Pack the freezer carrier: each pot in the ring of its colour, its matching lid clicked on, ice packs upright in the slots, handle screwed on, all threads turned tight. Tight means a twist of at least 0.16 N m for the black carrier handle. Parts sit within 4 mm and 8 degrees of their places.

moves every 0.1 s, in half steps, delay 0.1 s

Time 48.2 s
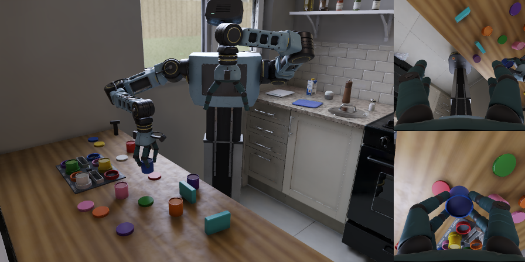C521 R448633525500600499461500408031t519476630i519524631m481524631r481476631e411578590 L525565488500600500401500512112t519566631i519434631m481434631r481566631e592523523

R389482566
R391484568
R392486570
R392488574e529388540
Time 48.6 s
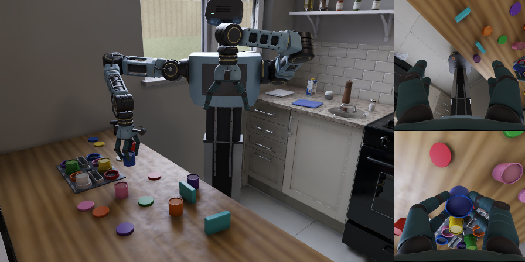C521 R427631536500600500461500408031t519476630i519524631m481524631r481476631e406548603 L525565488500600500401500512112t519566631i519434631m481434631r481566631e592523523

R393492579
R394496581
R397498586
R401500587
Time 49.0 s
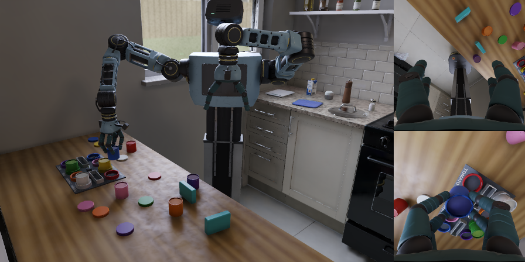C521 R408630550501600499461499408031t519476630i519524631m481524631r481476631e412530611 L525565488500600500401500512112t519566631i519434631m481434631r481566631e592523523

R407502590
R410506592
R412512595
R416518595
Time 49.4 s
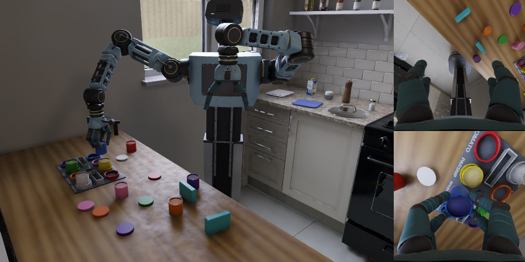C521 R390631566501600499461499408031t519476630i519524631m481524631r481476631e415525617 L525565488500600500401500512112t519566631i519434631m481434631r481566631e592523523

R428524586
R443530572
R466532546
R485530524
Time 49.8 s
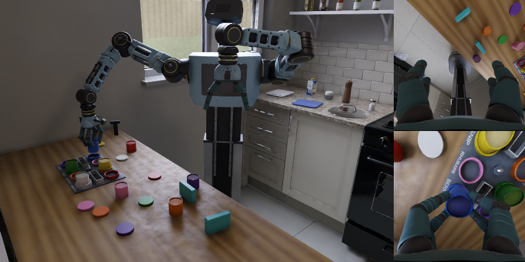C521 R377636580500600499461499408031t519476630i519524631m481524631r481476631e416527621 L525565488500600500401500512112t519566631i519434631m481434631r481566631e592523523

R498520508
hold
hold
hold
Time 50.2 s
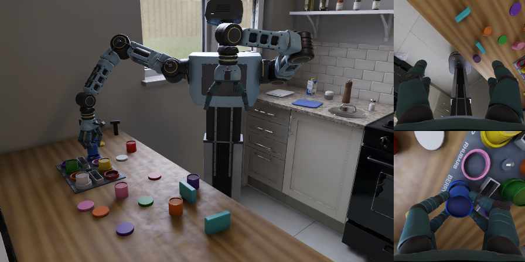C521 R376640582500600500461500408031t519476630i519524631m481524631r481476631e414530620 L525565488500600500401500512112t519566631i519434631m481434631r481566631e592523523

R504506501
R504516501502500502500
R504528501
R504532501
R504528501
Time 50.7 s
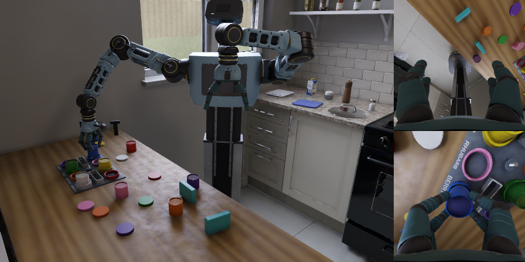C521 R376643582499600501461500408031t519476630i519524631m481524631r481476631e413531619 L525565488500600500401500512112t519566631i519434631m481434631r481566631e592523523

R502520502
hold
hold
hold
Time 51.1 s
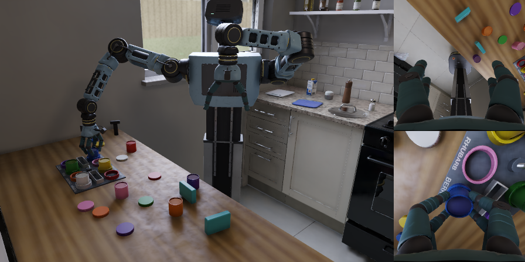C521 R376647582499600501461500408031t519476630i519523631m481524631r481476631e412534617 L525565488500600500401500512112t519566631i519434631m481434631r481566631e592523523

hold
Rt500507498i500488496m500488496r500512496
R504494501t500502499i500496499m500496499r500504499
R504492503t500499500i500501500m500501500r500499500
R504488503t500497500i500503500m500503500r500497500
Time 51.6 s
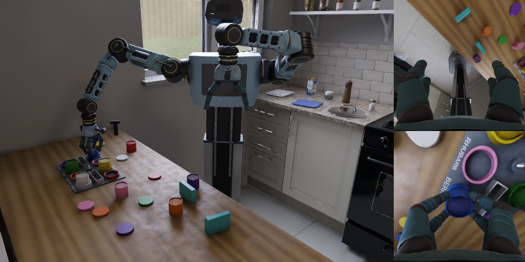C521 R376647582499600501461500408033t519476630i519524631m481524631r481475631e412534617 L525565488500600500401500512112t519566631i519434631m481434631r481566631e592523523

R501472504t500495500i500505500m500505500r500495500
R500454512t500482501i500518500m500518500r500483500
R489450545500506500500r500484500
R477460583500510500500t500489500i500512500m500512500r500488500
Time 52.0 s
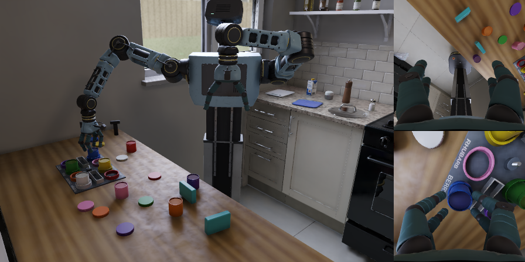C521 R376642583499600501461500408054t519465631i519534631m481534631r481466631e413531619 L525565488500600500401500512112t519566631i519434631m481434631r481566631e592523523

R468474612500512500500
R463486625500512500500
R463494627500514500500
R463500627500514500500
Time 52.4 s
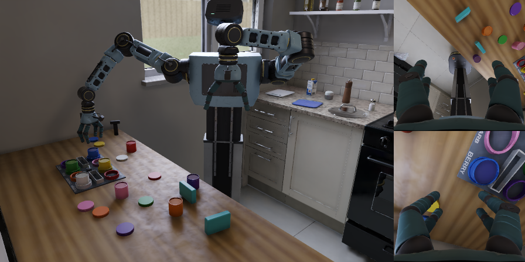C521 R369637602499600500454500411068t519458631i519542631m481542631r481458631e418528626 L525565488500600500401500512112t519566631i519434631m481434631r481566631e592523523

R463506627500514500500
R463510627500514500500
R463518625500514500500
R466526622502514500500
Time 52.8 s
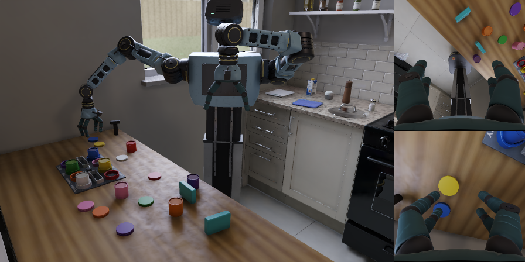C521 R362639625500600499446499416068t519458631i519542631m481542631r481458631e420533634 L525565488500600500401500512112t519566631i519434631m481434631r481566631e592523523

R469538604502512500500
R476544581502512500500
R486542550502510500500e491564504
R493534523e493550503
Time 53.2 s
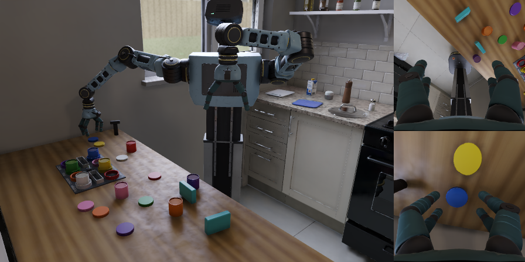C521 R356646643500600499440500420068t519458631i519542631m481542631r481458631e419544637 L525565488500600500401500512112t519566631i519434631m481434631r481566631e592523523

R499522506
hold
hold
hold
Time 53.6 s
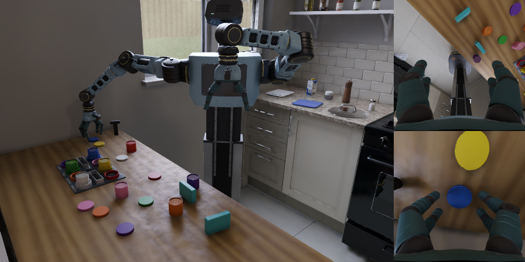C521 R356650644500600500438500421068t519458631i519542631m481542631r481458631e418551638 L525565488500600500401500512112t519566631i519434631m481434631r481566631e592524523

hold
R502518502t500505500i500495500m500496500r500505500
R502536502e498536500
R502538500t500505500m500495500e502542502 Le496502499
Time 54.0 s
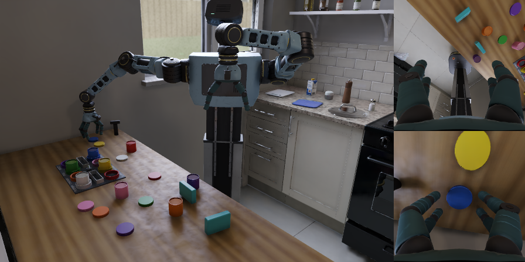C521 R356652644500600500438500421064t519460631i519540631m481541631r481460631e418551637 L525565488500600500401500512112t519566631i519434631m481434631r481566631e592523523

R502530500t500505500i500495500m500495500r500505500e502534500
Rt500505500i500495500m500495500r500505500e504518501
R504506501t500505500i500495500m500495500r500505500
Rt500505500i500495500m500495500r500505500
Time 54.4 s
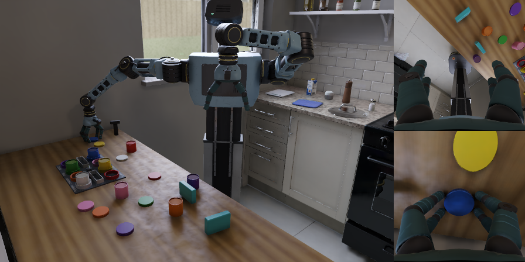C521 R356656644500600500438500421054t519466631i519536631m481536631r481464631e418557638 L525565488500600500401500512112t519566631i519434631m481434631r481566631e592524523

Rt500505500i500495500m500495500r500505500
Rt500505500i500495500m500495500r500505500
Rt500505500i500495500m500495500r500505500
Rt500505500i500495500m500495500r500505500
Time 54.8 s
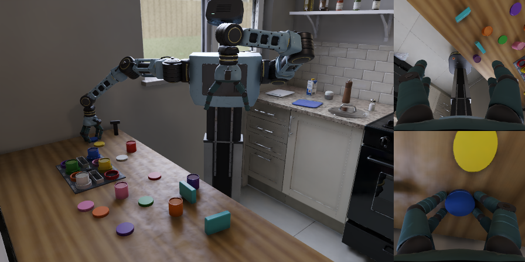C521 R356656644500600500438500421046t519471631i519533631m481533631r481467631e418558638 L525565488500600500401500512112t519566631i519434631m481434631r481566631e592524523

R504500501t500502500i500495500m500499500r500505500
R504488499500498500500t500499500i500495500r500505500
R506468491500496500500i500495500r500506500
R512446470500492500500t500507499i500491498m500490498r500510498
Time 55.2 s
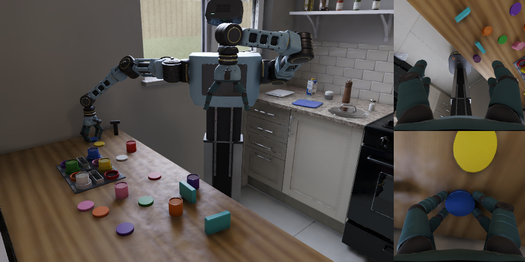C521 R356655644500600500439500421043t519472631i519530632m481532631r481471631e418557638 L525565488500600500401500512112t519566631i519434631m481434631r481566631e592524523

R521432445500490500500t500521493i500470489m500469490r500530489
R531432416500488500500t500532485i500454475m500453476r500546474
R535440397500488500500t499533483i500451470m500449470r500550468
R537454383498488500500t499530485
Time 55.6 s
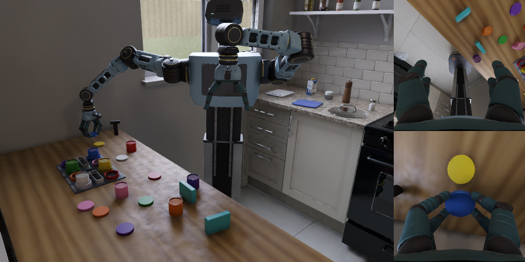C521 R359644633499600501444500417033t520478629i519527630m481530631r481473631e420545640 L525565488500600500401500512112t519566631i519434631m481434631r481566631e592524523

R539464377498488500500t498529486i500453471m500449469
R541474374498488500500m500450471r500548470
R543478374498488500500
R544484372498486500500
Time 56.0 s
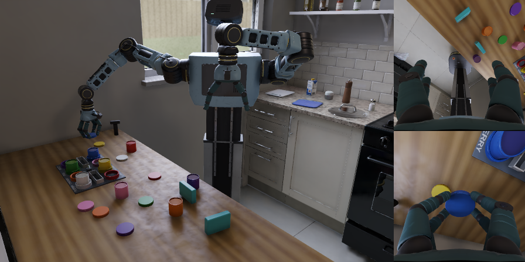C521 R366638611499600501450500413032t520478629i519526630m481530631r481473631e421535636 L525565488501600500401500512112t519566631i519434631m481434631r481566631e592524523

R541488376498486498500
R539494387498488498500
R533500405498488500500
R523506435
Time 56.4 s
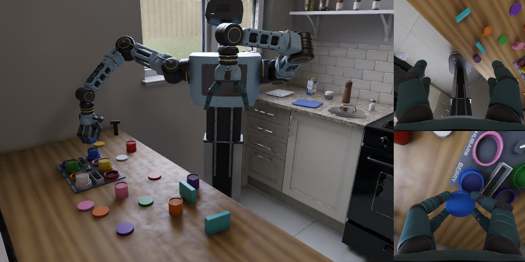C521 R373636589500600501457501410032t520478629i519526630m481530631r481473631e418533630 L525565488500600500401500512112t519566631i519434631m481434631r481566631e592524523

R513512464498494500500
hold
hold
R504500501
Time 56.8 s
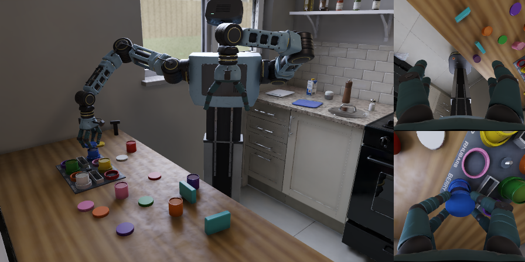C521 R375638582500600500460500408032t520478629i519526630m481530631r481473631e415535627 L525565488500600500401500512112t519566631i519434631m481434631r481566631e592524523

hold
Rt499528487i500453472m500450470
hold
R508502502501500504500
R514508501501500506500
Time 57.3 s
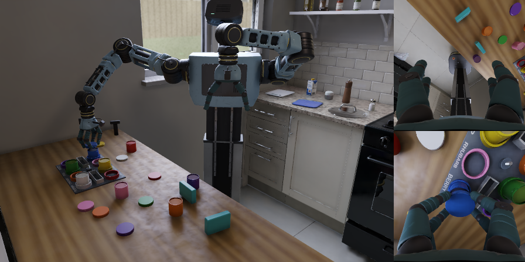C521 R375638582500600500460500408032t520478629i519526630m481530631r481473631e415535627 L525565488500600500401500512112t519566631i519434631m481434631r481566631e592524523

R514514501501500506500
R510518502
R504520501
R502520502
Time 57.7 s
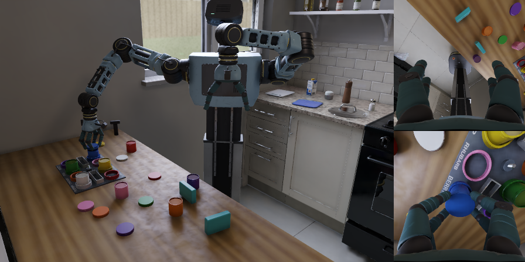C521 R377641582497600501460499408032t520478629i519526630m481530631r481473631e415534626 L525565488500600500401500512112t519566631i519434631m481434631r481566631e592524523

R502518502
R502518502
R502518500
R504518503
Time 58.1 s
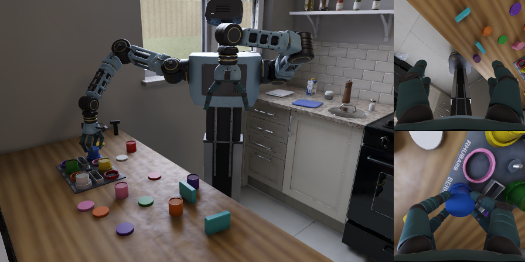C521 R377644582497600501460499408032t520478629i519526630m481530631r481473631e414536625 L525565488500600500401500512112t519566631i519434631m481434631r481566631e592524523

R502524502
R502528502t498529486m500450471
R502528500
hold
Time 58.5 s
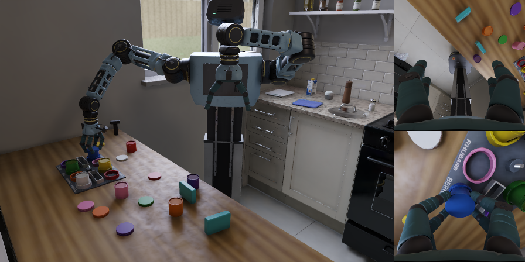C521 R377645582496600500460499408032t520479629i519526630m481530631r481473631e413537624 L526565488500600500401500512112t519566631i519434631m481434631r481566631e592524523

hold
hold
R502512502t499516494i500473490m500471490r500528489
R502498502t501500500i500501500m500500501r500500501
R502496502t500498500i500502500m500502500r500498500
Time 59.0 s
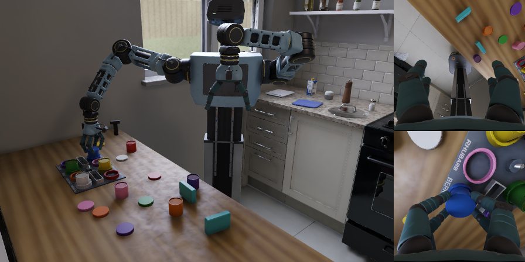C521 R377645582496600500460499408032t520478629i519527630m481531631r481473631e413537624 L526565488500600500401500512112t519566631i519434631m481434631r481566631e592524523

R502490500t500496500i500503500m500504500r500496500
R504474501t499488501i500509500m500510500r500490500
R511456494t499481501i500516500m500515499r500485499
R533452468t499484502i500512501m500510500r500488500
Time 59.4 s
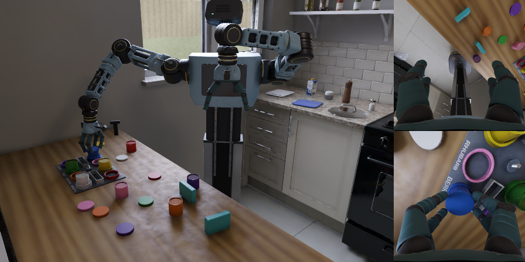C521 R377642582497600501460499408047t520470630i519533630m481537631r481466631e414536625 L525565488501600500401500512112t519566631i519434631m481434631r481566631e592524523

R555462438t499492501m500503500r500494500
R572476416i500502500m500498500
R578486405500500498500
R580492404
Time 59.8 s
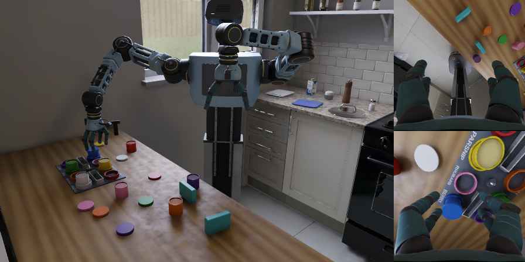C521 R386636570496600501460499408069t518458631i519542631m481543631r481457631e415533625 L525565488500600500401500512112t519566631i519434631m481434631r481566631e592524523

R580494404498500498500
R580496406
R580498404
R582500404
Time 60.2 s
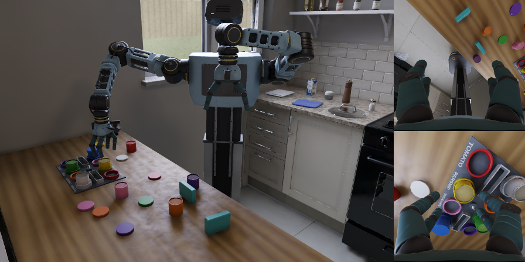C521 R401635553497600501460500408069t518458631i519542631m481542631r481458631e411538618 L525565488500600500401500512112t519566631i519434631m481434631r481566631e592523523

R580502404
R580502404
R580504404498500498500
R582504404
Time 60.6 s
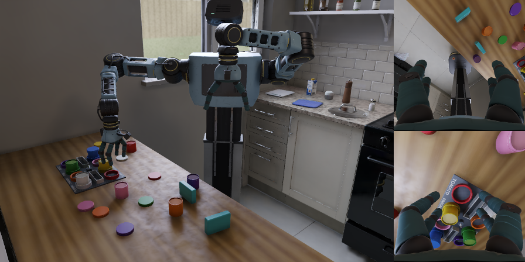C521 R415636535498600501460500408069t518458631i519542631m481542631r481458631e407550607 L525565488500600500401500512112t519566631i519434631m481434631r481566631e592523523

R582506404
R582508404
R582510404
R580514404e536568399
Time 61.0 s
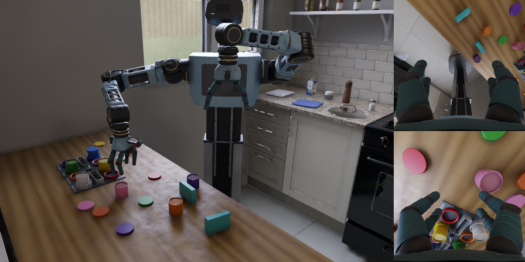C521 R430637518499600501460501408069t518458631i519542631m481542631r481458631e407566591 L525565488500600500401500512112t519566631i519434631m481434631r481566631e592523523

R580516406
R580522406496498499500
R577526409
R568536424
